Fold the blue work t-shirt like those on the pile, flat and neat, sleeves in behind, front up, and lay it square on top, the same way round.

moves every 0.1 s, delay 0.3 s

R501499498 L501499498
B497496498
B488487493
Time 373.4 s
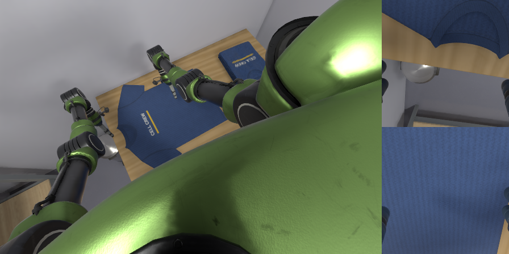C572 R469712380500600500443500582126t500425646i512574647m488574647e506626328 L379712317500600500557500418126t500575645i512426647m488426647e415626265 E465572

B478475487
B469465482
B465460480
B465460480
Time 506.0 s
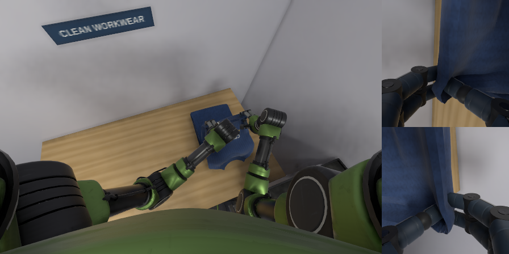C563 R575678356476561575481421559000t500492641i512509644m488509644e561656246 L528678342476561575519579441000t500505640i512491645m488490646e472652259 E500562

R499500501 L498500501
R498501503499500500500 L497502502499500500500
R498502504498500499500 L497503504
R497503505 L497503505498500499500
R497504506498500499500 L496504506498500499500
R496504507498500499500 L496504507497500499500
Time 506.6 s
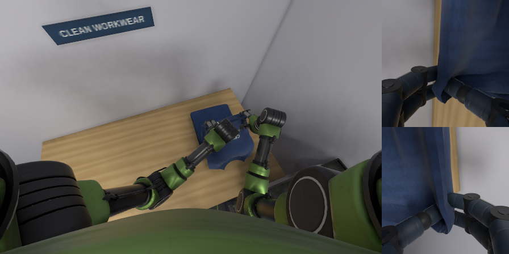C563 R575679357476562575482421559000t500492641i512509644m488509644e561656247 L527679342476562575518579441000t500505640i512491645m488490646e471652259 E500562

R496504507497500499500 L496505507497500499500
R496505508497500499500 L496505508497500499500
R496506509497500499500 L495506508497500499500
R496506509497500499500 L496506508497500498500
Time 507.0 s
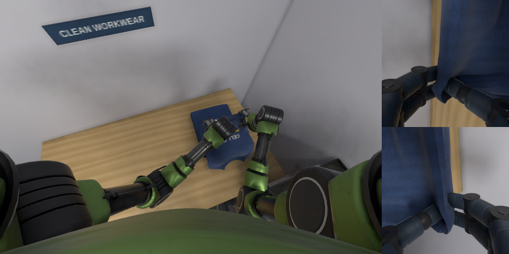C563 R574680359477564573481423561000t500492641i512509644m488509644e561656249 L526680344477564573519577439000t500505640i512491645m488490646e472652260 E500562

R495506509496500499500 L495507509497500498500
R495506510496500499500 L495507510497500498500
R495507511496500499500 L495507510496500499500
R495508511496500498500 L495508511496500499500
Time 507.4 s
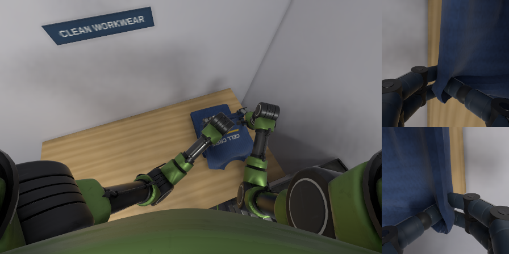C563 R573683363478567571480426564000t500492641i512509644m488509644e562656253 L525683347478567571520574436000t500505640i512491645m488490646e472651262 E500562

R495508511496500498500 L495508511495500499500
R495508511495500498500 L495509511495500498500
R495508512495500499500 L494508512495500498500
R494508512495500499500 L494509512495500498500
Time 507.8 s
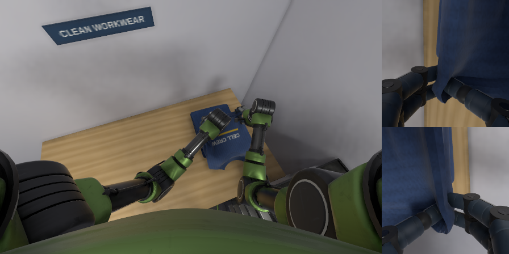C563 R572686367479571567479429568000t500492641i512508644m488509644e563655258 L524685351479571567521571433000t500505640i512491645m488490646e473650265 E500562

R494509512495499498500 L494509512495500498500
R495509511495499498500 L495509511495500498500
R495509512494500498500 L495509512495500498500
R495509512494500498500 L495509511494500498500
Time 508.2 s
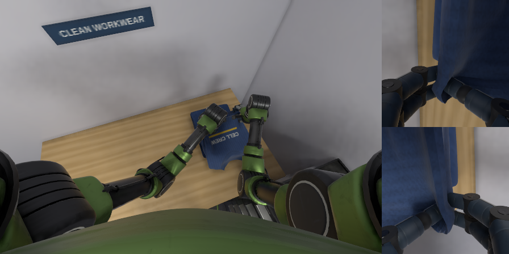C563 R570689371480575563478434572000t500492641i512508644m488509644e563654264 L522689356480575563523566428000t500505640i512491645m488490646e473649268 E500562

R495509512494500498500 L495510511494500498500
R496510511494500498500 L495509511494500498500
R496510511494500498500 L495509511495500498500
R495509511495500498500 L495509511494500498500
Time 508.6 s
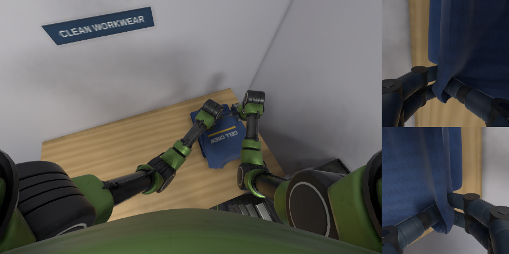C563 R569692374481579558476439575000t500492641i512508644m488509644e563652271 L521692359481579558524561425000t500505640i512491645m488490646e474648272 E500562

R495509510495500498500 L496509511494500498500
R496508510495500498500 L495509511494500498500
R496508510494500498500 L496508510495500498500
R496507510494500498500 L495508510495500498500
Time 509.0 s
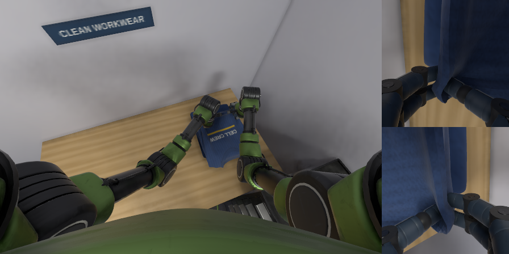C563 R568696379483584552475445580000t500492641i512508644m488509644e563649277 L520696364483584552526555420000t500505640i512491645m488491646e475645277 E500562

R496507509495500498500 L496507509495500498500
R496506509495500498500 L496507509495500498500
R496506508495500499500 L496506508495500498500
R496505508496500499500 L496506508496500499500
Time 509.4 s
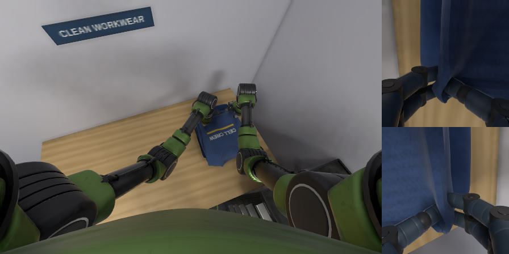C563 R567699382485587547474451583000t500492641i512508644m488509644e563646284 L519699367485587547527549417000t500505640i512492645m488491646e476643282 E500562

R497505507496500499500 L496505507496500499500
R497505506496500499500 L497505507496500499500
R497504506496500499500 L497504506496500498500
R497504505497500499500 L497504506
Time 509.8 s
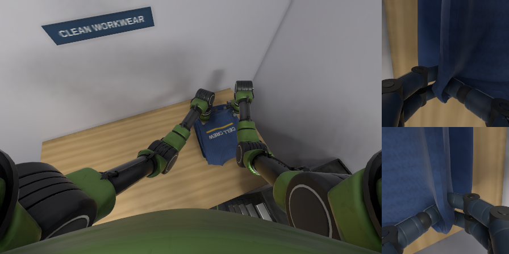C563 R566702385487590541473457586000t500492641i512508644m488509644e563643290 L518702370487590541527543414000t500505640i512492645m488491646e476640287 E500562

R497503505498500499500 L497503504498500499500
R498502504498500499500 L498503504498500499500
L498501502
hold
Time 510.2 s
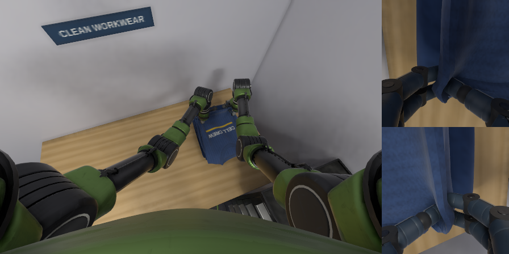C563 R565704388488592537472461588000t500492641i512508644m488509644e562640295 L517704372488592538528539412000t500505640i512492645m488491646e477637291 E500562

hold
R499499499
hold
hold
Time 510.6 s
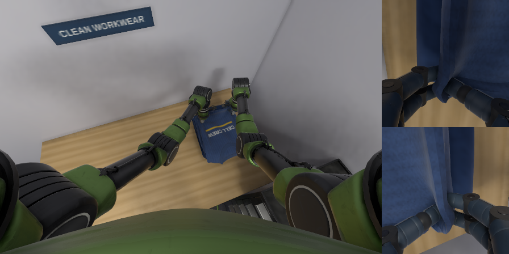C563 R565705389488593536472462588000t500492641i512508644m488509644e562638298 L517705373489593536528538412000t500505640i512492645m488491646e477636293 E500562

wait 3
R498499499 L499499500500501500500
L498499500
R497499500499500499500 L497499501499501500500
R496499501 L496499502
R496499502 L495499503
R495499503500501500500 L495500503
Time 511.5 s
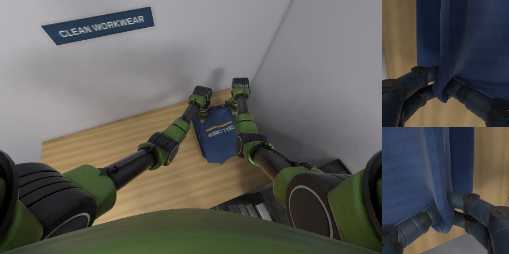C563 R564705389488593536472462588000t500492641i512508644m488509644e562638298 L516705374489593536528538412000t500505640i512492645m488491646e477635293 E500562

R495499503499501500500 L495500503499500500500
R495499503 L495499503
R495499503499500499500 L495499504499501500500
R495500502 L494500503
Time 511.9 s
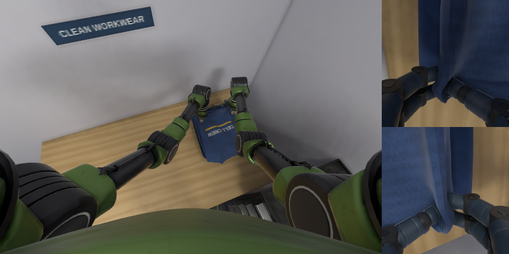C563 R563705390489593535472463589000t500492641i512508644m488509644e562637299 L515705375489593535527537411000t500505640i512492645m488491646e477635294 E500562

R495500503499501499500 L495500504
R496500502 L495500503499500499500
R496499502 L496499503
R497500502 L496500503
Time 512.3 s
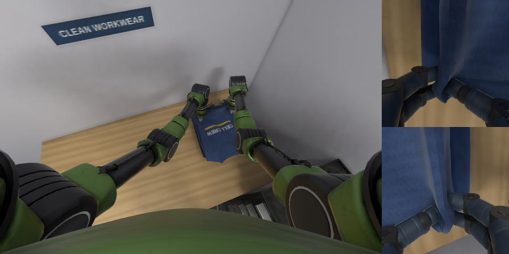C563 R562705391490594534472465589000t500492641i512508644m488509644e561635302 L514705376489593534527536410000t500505640i512492645m488491646e477633296 E500562

R497499502499500500500 L497500502
R498499501 L497500502
hold
R499500499
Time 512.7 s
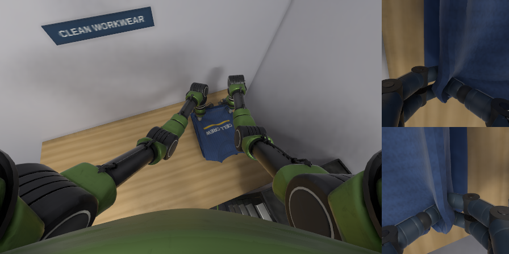C563 R561705392491594533473465590000t500492641i512508644m488509644e560634303 L513705378490594533527535410000t500505640i512492645m488491646e477632298 E500562

hold
hold
hold
hold
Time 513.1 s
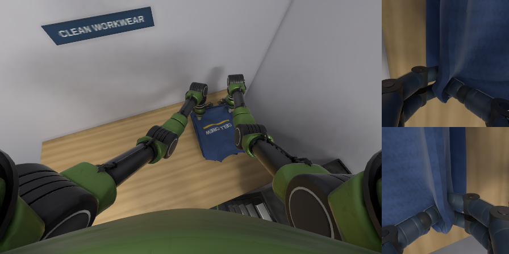C563 R560706393490594532473466590000t500492641i512508644m488509644e560632305 L512706378490594533527534410000t500505640i512492645m488491646e477632298 E500562

hold
R499498500t500520489i500484492m500483492 L498498500499501500500t500482490i500518490m500519489
R499498501t500507497i500495498m500495498 L498498502t500495498i500507496m500508495
R498497502t500492503i500508502m500507502 L498497504500500500500t500511504i500493500m500493500
R498497502t500489504i500511503m500510503 L498497504t500513505i500491501m500492501
R498497502t500483504i500516502m500515502 L498497503t500521505i500485501m500486501
R498497502t500491502i500508501m500508501 L498498502t500512503i500491501m500492501
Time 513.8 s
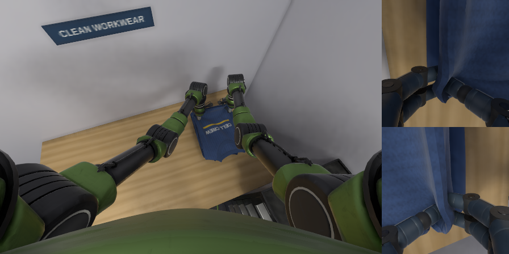C563 R560706393490594532473466590001t500491642i512509644m488509644e560632305 L512705379490594532526534410000t500506640i512491645m488490645e477631299 E500562

R498497503t500491500i500508500m500509500 L498498502t500510501i500490501m500491501
R498497503t500497500i500503500m500503500 L498497502t500503500i500496500m500496500
R498498502t500494500i500506500m500506500 L498497503t500505499i500494500m500493500
R498498502t500497500i500504500m500503500 L498497503t500503500i500497500m500496500
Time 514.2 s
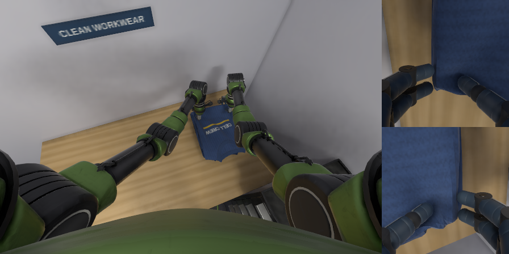C563 R560705394490594532473466590028t500477646i512522647m488522647e560631306 L512705380490594533527534410028t500524646i512478646m488478646e477630300 E500562

R498497503t500493500i500507500m500507500 L498498503t500506500i500493500m500493500
R498497503t500497500i500503500m500503500 L498497502t500504500i500496500m500496500
Rt500495500i500505500m500505500 Lt500505500i500495500m500495500
R499498500i500503500 L499498500
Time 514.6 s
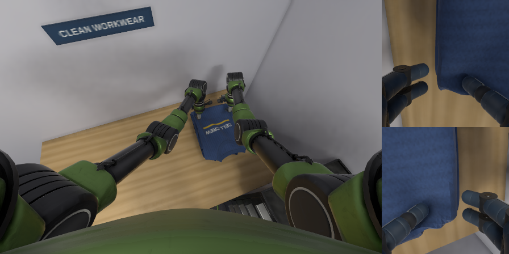C563 R559705396490594532473466590039t500471646i512528647m488527647e560629308 L511704382490594533527534410039t500529645i512473646m488472647e477629301 E500562

hold
L499499499
hold
hold
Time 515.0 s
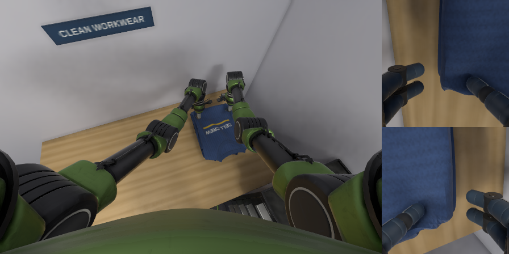C563 R559704397490594532473466590049t500466646i512532647m488532647e560628309 L511704383490594533527534410049t500534646i512468646m488467647e477628302 E500562

R499498499 L499498499
R499496499501500500500 L499496499501500500500
R499493499502500500500 L499493499502500500500
R499492498503500501500 L499492499503500500500
R499492499504500501500 L499492499503500501500
R499492500504500501500 L498492500503500501500
R498493501504500501500 L498493501504500501500
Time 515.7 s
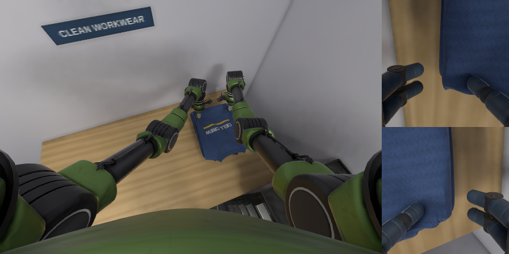C563 R559704397490594533473466590050t500466646i512533647m488533647e560629309 L511703383490594533527535410050t500534646i512467646m488467647e477628302 E500562

R498494502504500501500 L498494503505500501500
R498495503505500502500 L498495503505500501500
R498495504505500502500 L498496504504500501500
R498497505505500501500 L497497505504500501500
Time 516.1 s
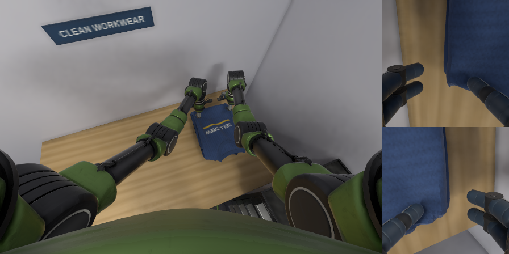C563 R559701397489592537474461588050t500466646i512533647m488533647e560631306 L511700384489592537526539412050t500534646i512467646m488467647e476630300 E500562

R498497506504500501500 L497498506504500501500
R497498505503500501500 L497498506504500501500
R498500504 L498500504
R498503501502500500500 L498503502
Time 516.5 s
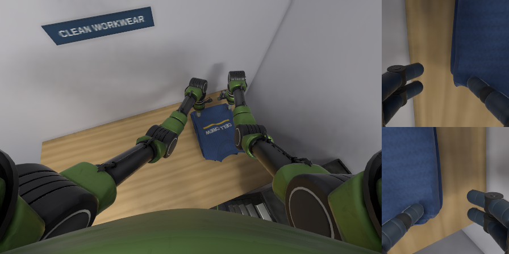C563 R558700399487590542474456586050t500466646i512533647m488533647e560633304 L510699385488590542526543414050t500534646i512467646m488467647e476631299 E500562

R499505500 L499505500
R499506498 L499506499
R499506499 L499506498
R499506499 L499506498
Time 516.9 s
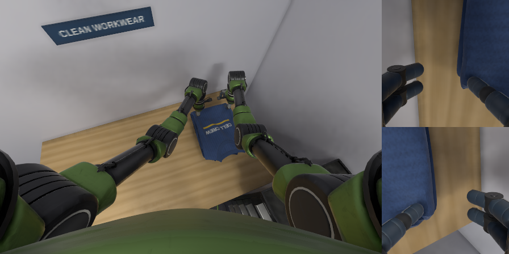C563 R558700401487588545475453585050t500466646i512533647m488533647e560632305 L510700387487589544525546415050t500534646i512467646m488467647e476631299 E500562

R499506499 L499506499
R500506499 L499506499
R500506498 L499506499
R500506498 L499506498
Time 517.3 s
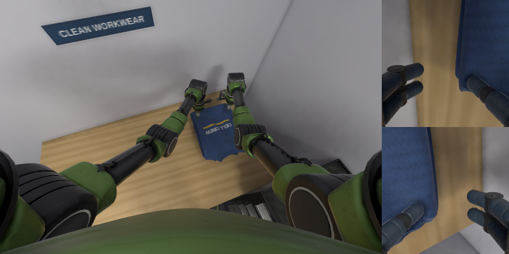C563 R558702401487588545475453584050t500466646i512533647m488533647e560632305 L509702387487589545525546415050t500534646i512467646m488467647e476631299 E500562

R499506498 L499507498
R499506499 L499507498
R499506499 L499506499
R499506499 L499506499e501499503
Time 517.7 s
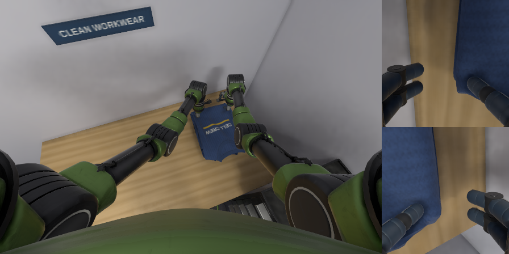C563 R558705401487588545475453584050t500466646i512533647m488533647e560632305 L509704387487589545525547415050t500534646i512467646m488467647e477630300 E500562

R499506499 L499506499
R499505499
R499499499 L499499499
hold
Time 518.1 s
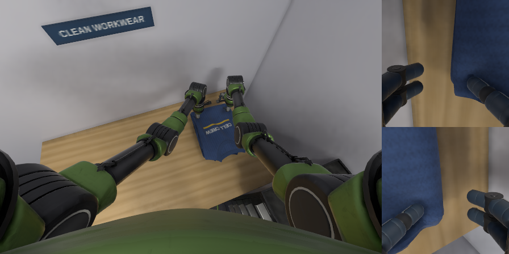C563 R558707401487588545475453584049t500466645i512533647m488533647e560631306 L509707387487589545525547415049t500534645i512467646m488467647e477630300 E500562

Rt500497501
Lt500503500
Rt500497500
Rt500497500 Lt500503501
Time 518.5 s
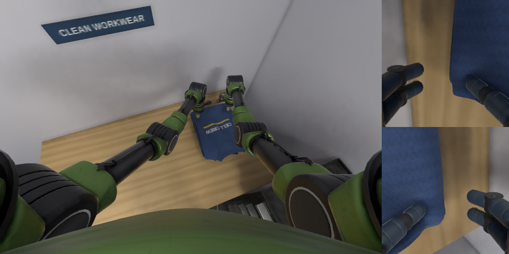C563 R558706402487588545475453585048t500468645i512533647m488533647e560631307 L509707388487589545525546415048t500533645i512467646m488467647e477630301 E500562

hold
R499498499 L500498499501500500500
R499495499501500501500 L499495499502500501500
R500492498 L499492498
R500489498502500501500 L499489497502500501500
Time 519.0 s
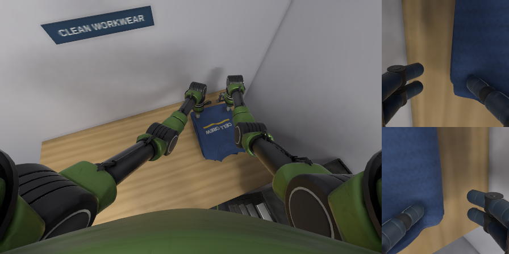C563 R558706402487588545475453585049t500466645i512533647m488533647e560631306 L509706388487589545525546415049t500534645i512467646m488467647e477630301 E500562

R500486497503500501500 L500486497503500501500
R500485497503500501500t500501500 L500485497503500501500t500500499
R500484497503500501500 L500485497504500501500t500499499
R500484497503500501500 L500484497504500501500
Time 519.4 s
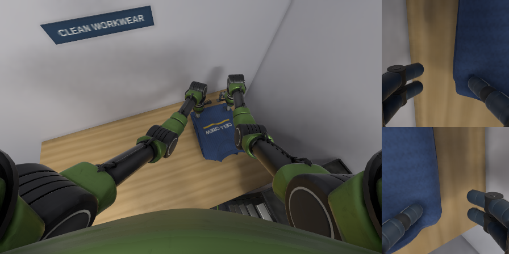C563 R558704401486587546475452584051t500464645i512533647m488533647e560633304 L509704387486588546525548416051t500536646i512467646m488467647e476631299 E500562

R501485496504500501500t500501500 L501484496504500501500t500499500
R501484495504500501500 L501485495504500501500
R501486493505500501500 L501486493504500501500
R501486493504500501500 L501486493505500501500
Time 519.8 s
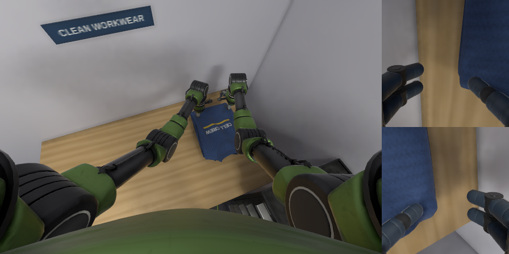C563 R558699401485586549476448582050t500465645i512533647m488533647e561635301 L510699387485585550524552418050t500535645i512467646m488467647e476634296 E500562

R502488492504500501500 L501487492505500501500
R502488492504500501500 L502489492504500501500
R501490492504500501500 L502491492503500501500
R501492493503500501500 L502492493503500501500
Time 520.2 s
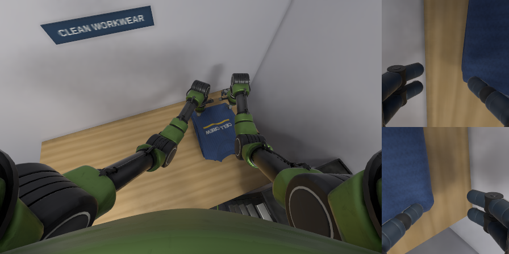C563 R559694399484583554477444579050t500466645i512533647m488533647e561639296 L510694385484582554523557421050t500534645i512467646m488467647e475637292 E500562

R501494495502500501500 L501494495
hold
hold
hold
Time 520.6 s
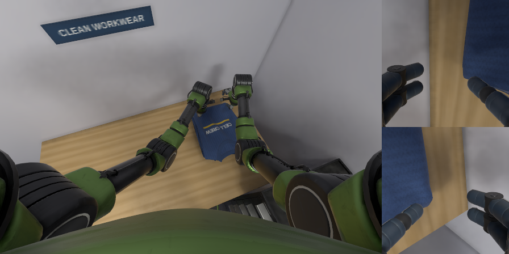C563 R559691397483580557477440577050t500466645i512533647m488533647e561642292 L511691383483580558523560423050t500534645i512467646m488467647e475639288 E500562

R501501496502500500500t500505500i500495500m500495500 L501501495502500501500t500495500i500505500m500505500
R503502492504500500500t500509500i500491500m500491500 L502502491503500501500t500491500i500509500m500509500
R505504489505500500500t500512500i500488500m500488500 L504504487504500501500t500488500i500512500m500512500
R505504487505500501500t500504499i500496499m500496499 L505504486505500501500t500496499i500503499m500503499
R505505488505500501500t500515496i500488497m500488497 L505505486505500501500t500485495i500511497m500511497
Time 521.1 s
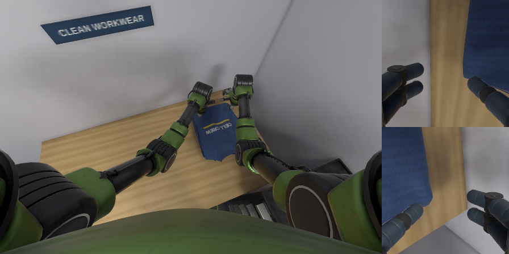C563 R560691396482580558478440577049t500466645i512532647m488532647e562642291 L511691382483579558522561424049t500534645i512468646m488467647e475640287 E500562

R504506489504500501500t500505500i500495500m500495500 L504506487505500501500t500495500i500504500m500505500
R504507490504500501500t500503501i500497501m500497501 L504507488504500501500t500498501i500503501m500503501
R504506490504500501500t500503500i500497500m500497500 L504507488504500501500t500502503i500501502m500501502
R505507489504500501500t500517493i500486495m500486495 L504507488504500501500t500490497i500508498m500508498
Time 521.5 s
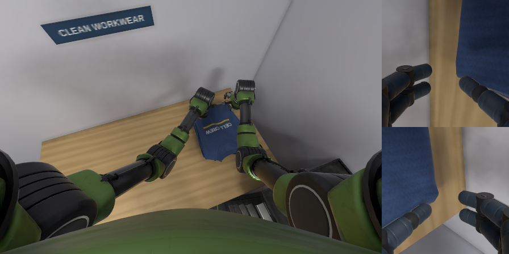C563 R562692393482576562478435573028t500477644i512522646m488522646e562646285 L513692379482576562521565427028t500523644i512477646m488477646e475643283 E500562

R505507489505500501500t500499500i500499500m500499500 L504507488504500501500t500499500i500501500m500502500
R505508489504500501500t500495502i500503501m500503501 L504507488504500501500
R504509490504500501500i500507503 L503509488504500501500t500505502i500497501m500497501
R502512493 L502513491
